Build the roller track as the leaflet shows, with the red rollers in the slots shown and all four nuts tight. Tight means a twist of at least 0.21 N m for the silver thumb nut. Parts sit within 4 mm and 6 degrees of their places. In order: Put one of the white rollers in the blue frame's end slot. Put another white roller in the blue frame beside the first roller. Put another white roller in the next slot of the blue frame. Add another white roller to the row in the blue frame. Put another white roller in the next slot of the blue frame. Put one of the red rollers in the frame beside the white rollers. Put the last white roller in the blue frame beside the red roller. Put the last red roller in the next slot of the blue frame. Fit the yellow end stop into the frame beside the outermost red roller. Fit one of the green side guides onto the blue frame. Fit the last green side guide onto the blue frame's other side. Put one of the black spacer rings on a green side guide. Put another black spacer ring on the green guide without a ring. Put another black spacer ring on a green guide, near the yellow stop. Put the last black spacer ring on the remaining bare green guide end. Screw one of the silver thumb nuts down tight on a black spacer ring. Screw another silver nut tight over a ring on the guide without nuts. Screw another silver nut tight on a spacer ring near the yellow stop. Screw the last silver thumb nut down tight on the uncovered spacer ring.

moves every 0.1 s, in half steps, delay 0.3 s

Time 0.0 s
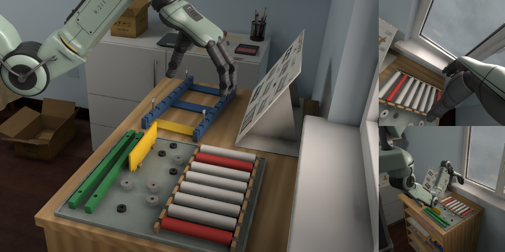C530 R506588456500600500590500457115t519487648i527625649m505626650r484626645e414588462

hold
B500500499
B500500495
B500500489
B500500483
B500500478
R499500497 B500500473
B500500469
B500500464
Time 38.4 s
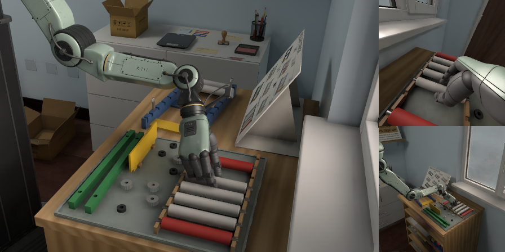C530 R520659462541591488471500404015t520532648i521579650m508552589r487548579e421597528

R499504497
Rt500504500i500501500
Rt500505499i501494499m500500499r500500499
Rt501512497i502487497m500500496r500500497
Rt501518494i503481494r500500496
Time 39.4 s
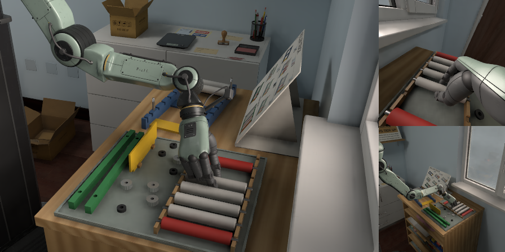C530 R520659462541591488471500404010t520535648i521575649m508552584r487548575e421597527

R502496501m500500496r500501497
R500482500
R500468500m500501497r500501497
R500458500
R500444504
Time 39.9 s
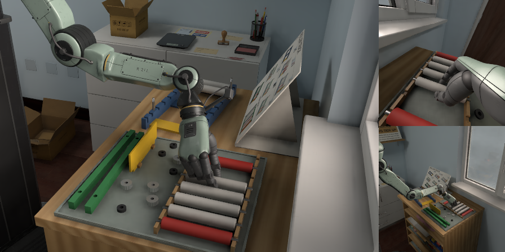C530 R520658462540591488471500404010t520535648i521576650m508552578r487549571e421597528

R499426515t503519495r499502499
R498424537
R498442570500502500500
R498464594
R497482605500502500500
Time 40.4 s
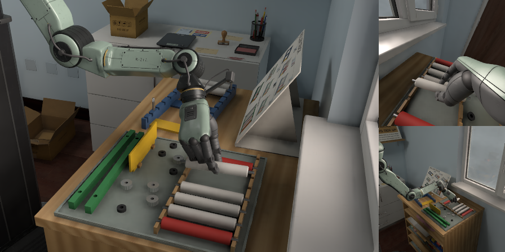C530 R520643465541590488471500404010t519536648i521576650m508553576r486551568e420598530

R494494606499504502500t503517495m500501500
R496500607
R496500607502502501500i502484495
R495500608502502501500t503516495
R495500608502502501500
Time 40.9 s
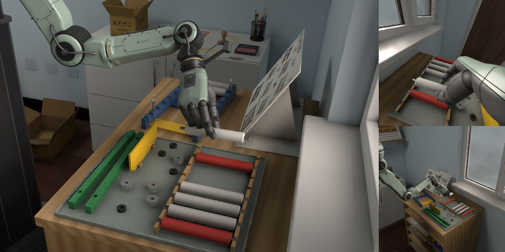C530 R518636494540590486468499405010t520536648i521576650m508554576r486552567e417601541

R496502611502502501500
R496502611500502500500t503517495i503483495
R495500608500502500500
R495500608502502501500t503518495i503482494
R495500608502502501500i502482494
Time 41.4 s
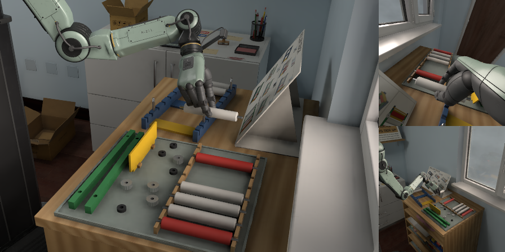C530 R517636521540590485466500406010t520536648i521576650m508554576r486552567e417601552

R495500608502502501500
R495500608502502501500
R496498607502502501500
R496500607502502501500
R495502608500502500500
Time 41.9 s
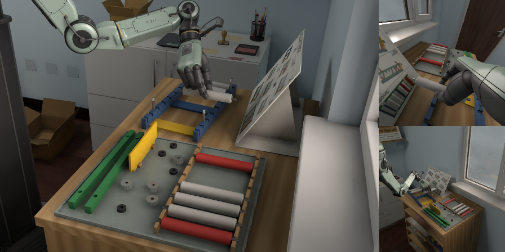C530 R516636554540590484464500407010t521536648i521576650m508554576r486552567e420597564

R494506608500502500500
R495518599502502501500
R497538581
R497554558502502501500
R498554528
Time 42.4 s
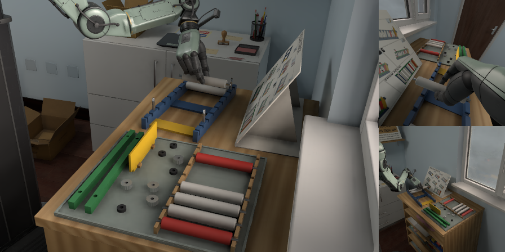C530 R515638580540590483461499408010t521536648i521576650m508554576r486552567e426589580

R499544506
R499522497
hold
R500498500
hold
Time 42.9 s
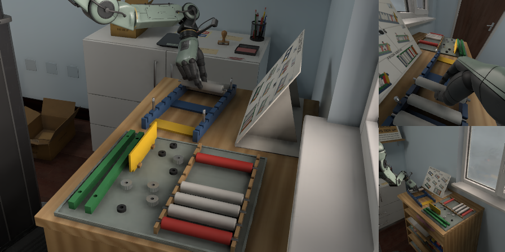C530 R514651591539590482460499408010t521536648i521576650m508554576r486552567e430583585

hold
hold
hold
R497498496
hold
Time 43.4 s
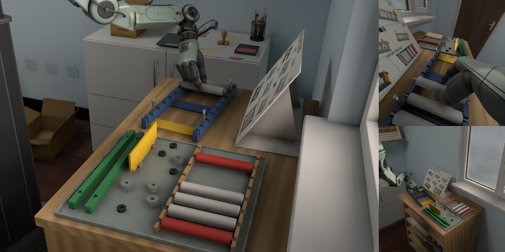C530 R514651591539590483460500408010t521536648i521576650m508554576r486552567e430583585

hold
hold
R500500500500498500500
R500502500500496500500
R501504498
R501506498
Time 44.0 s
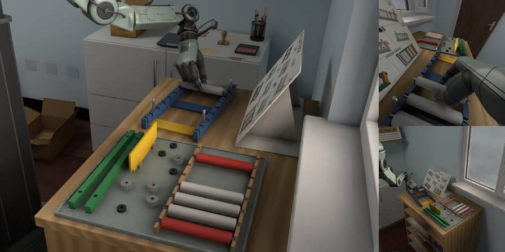C530 R514651590539591483461500408010t521536648i521576650m508554576r486552567e429584585

R500506500
R497506501
R496510503
R499514502t501518495
R500514500
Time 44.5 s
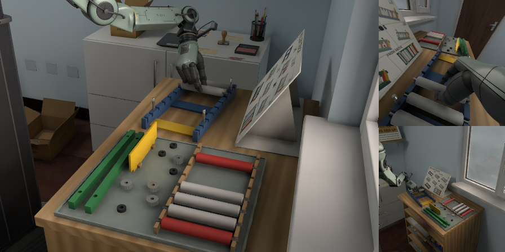C530 R514652590539590484462500408010t521536648i521576650m508554576r486552567e429584585

R501516498t501514496i502487496
R500512500t501505499i501495499
R500504500t501500500i500501500
R500502500t500499500
Rt500499500
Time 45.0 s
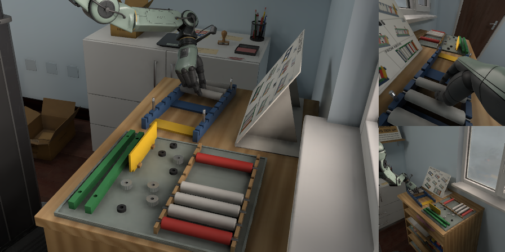C530 R514657590539590483462500408011t520535648i521576650m508554576r486552567e430582586

Rt500498500i500500499
Rt500498500i500501500
Rt500498500
hold
R500494500t500497500
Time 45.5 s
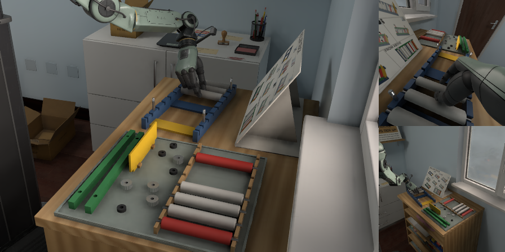C530 R514657590539590484462500408013t521534648i521578650m508554576r486552567e430582586

R500472500
R501450498
R501436485500498500500t499500500m500499505r500498504
R499430469m500498509r501497508
R500440443i499501500r501497508
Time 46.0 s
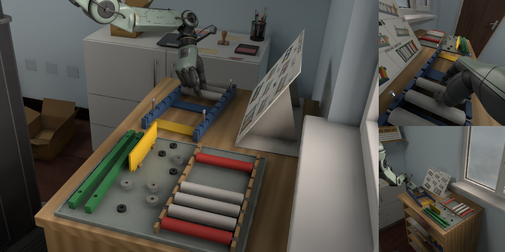C530 R514651590539591484462500407016t521531648i521579650m508554576r486552567e428584584

R503460415m499501505r500499506
R502480397i500501500m499501504r500499504
R501492394498498499500r500500503
R501498394m500500503r500500502
R501498394498498499500m500500502
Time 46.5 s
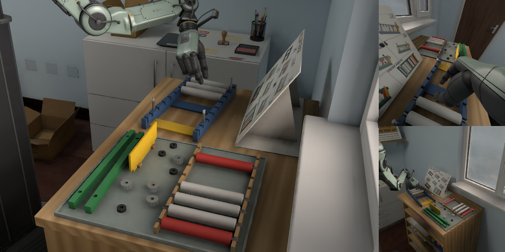C530 R515638575539591485463500407016t520532648i520580650m508553585r486549577e423593573

R501500394
R501502394m500500501
R500500396498498499500
R498500395
R501498394
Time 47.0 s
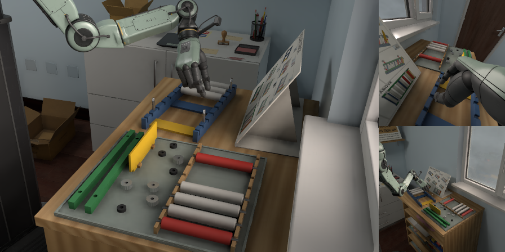C530 R515637546540591486465500406016t520532648i521581650m508553589r486549579e417600559

R501500394498498499500m500500501
R501500394
R501500394
R502500397500498500500
R502500397
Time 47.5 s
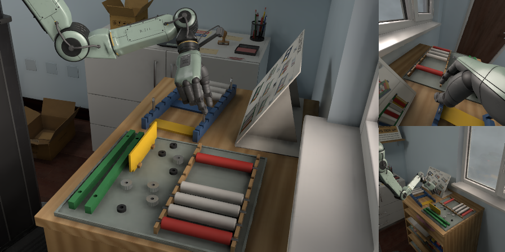C530 R515637514540591486467500405016t520532648i521581650m508553590r486549579e414603548

R501498394
R501498394498498499500
R503500395
R502502397
R500504396498498499500
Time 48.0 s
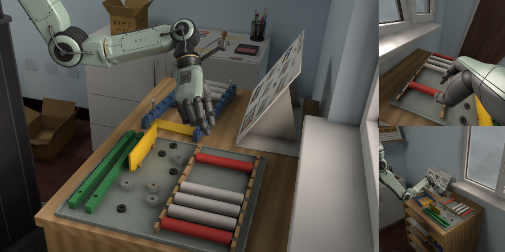C530 R516637487540591487469501405016t520532648i521581650m508553590r486549579e415602537

R502510397
R502530410
R500552429
R500560458
R502554486
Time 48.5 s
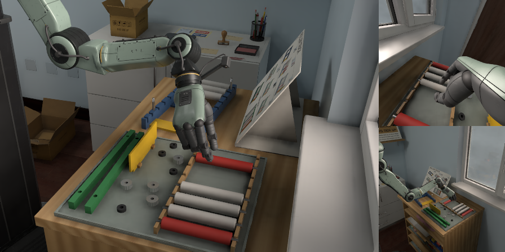C530 R516639459540591488470500404016t520532648i521581650m508553590r486549579e419598526

R502534501
hold
R501502503500498500500
hold
hold
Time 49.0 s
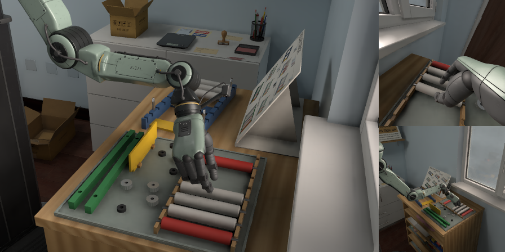C530 R516652451540591487470500404016t520532648i521581650m508553590r486549579e420596523

hold
hold
R501506503
R501514503
R500520500
R500522500
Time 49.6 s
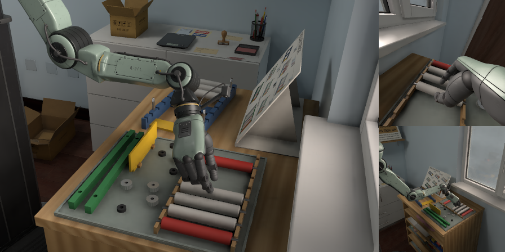C530 R516653451540591488471500404016t520532648i521581650m508553590r486549579e420596523

R500522500
R499520502
R499512502
Ri499501500
R499502497
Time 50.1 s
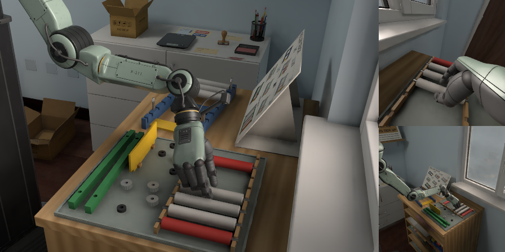C530 R517658451540591488471500404016t520532648i521580650m508553590r486549579e421596523

hold
Rt500504500
R498504499
hold
Rt500501500i500499500
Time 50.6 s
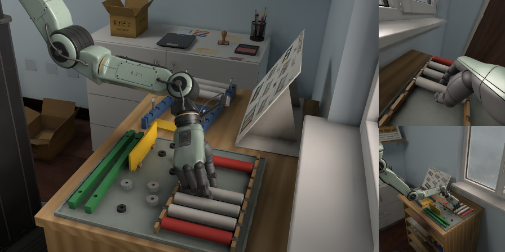C530 R517659451540591488471500404015t520532648i520579650m508553590r486549579e421596523

Rt500508498i501491498m500500497r500500498
Rt501515496i502485496m500499496r500500496
Rt501518495i502484495
Rt501519495i502484495m500500496r500500497
Rm500500496r500500497
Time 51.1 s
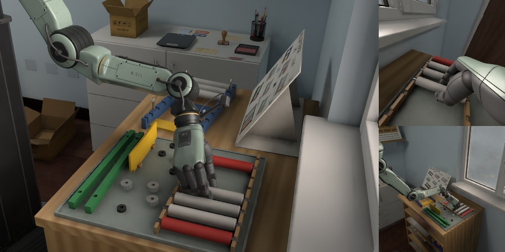C530 R516659451540591488471500404010t520535648i521576649m508553587r486549577e421596523

R500502500m500500496r500500497
Rm500500496r500501497
Rm500500496r500501497
R500500500
R500488500m500500497r500501497
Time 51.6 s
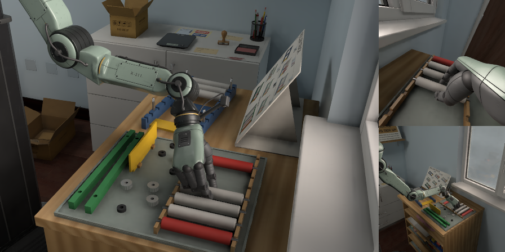C530 R516659451540591488471500404009t520536648i521576649m508552582r486549573e421596523

R500472500
R503458499i503484495m500501498r500501498
R501450503
R500432513
R498420528
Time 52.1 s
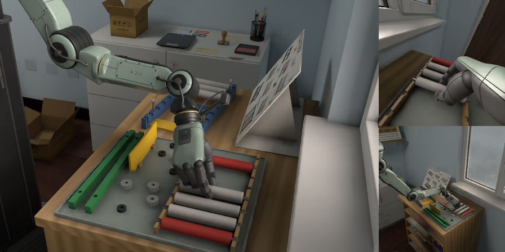C530 R516654451540591488471500404009t519536648i521576649m508553577r486551568e420596523

R497434558501502498500
R497458587
R496478602501502498500
R496490607
R494498606500504500500t504518495m500501499r500501499
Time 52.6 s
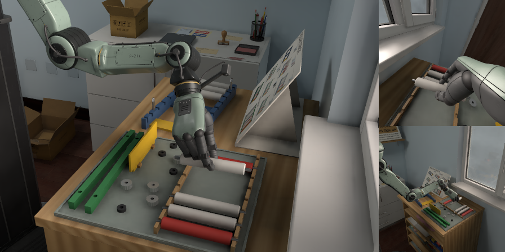C530 R516638461541590488470501404010t519536648i521576650m508553576r486551568e417600529

R494500606503504499500
R494500608503502499500
R494502608503502499500
R495500608
R495500608503502499500
